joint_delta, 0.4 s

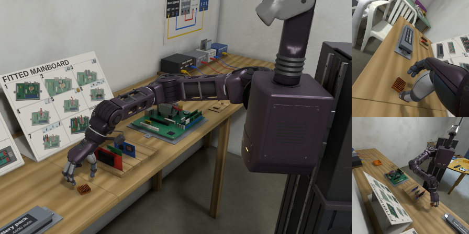R joints 72 33 -80 92 61 -56 23, 567 -38 47, 0 0 -100, 79 61 0, 46, tips 13 10 105, 20 69 105, 5 69 105, -8 34 55, -18 33 50. Torso joints 601. Base. Camera 317 779 651, -1 -90 -43, -100 -1 5

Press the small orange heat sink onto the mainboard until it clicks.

R465491494479467535506501t501499500m500500500r500500500l500500499 B500500500
